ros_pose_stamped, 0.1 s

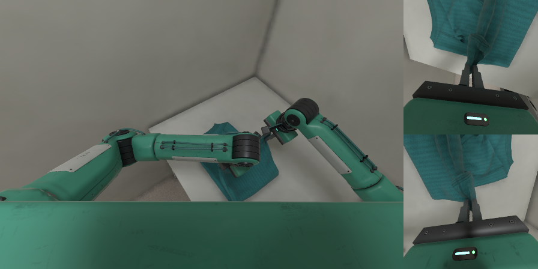R 501 -268 1003, 21 14 -97, 81 54 25, 8. L 380 -86 1002, 21 14 -97, -80 -54 -26, 7. Base. Head 0 57. Camera 126 0 1608, 54 0 -84, 0 -100 0
right_pose: {position: {x: 0.5012, y: -0.2678, z: 1.0029}, orientation: {x: 0.469, y: 0.874, z: 0.111, w: 0.060}}
right_gripper: {position: 0.0076}
left_pose: {position: {x: 0.3804, y: -0.0856, z: 1.0023}, orientation: {x: -0.875, y: 0.467, z: -0.062, w: 0.113}}
left_gripper: {position: 0.0072}
base: {forward: 0.0000, left: 0.0000, turn_left: 0.000}
head: {pan: 0.002, tilt: 1.001}

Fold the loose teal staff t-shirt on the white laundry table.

right_pose: {position: {x: 0.5012, y: -0.2683, z: 1.0027}, orientation: {x: 0.469, y: 0.874, z: 0.113, w: 0.060}}
right_gripper: {position: 0.0045}
left_pose: {position: {x: 0.3801, y: -0.0864, z: 1.0023}, orientation: {x: -0.875, y: 0.467, z: -0.062, w: 0.113}}
left_gripper: {position: 0.0070}
base: {forward: 0.0369, left: 0.0247, turn_left: 0.001}
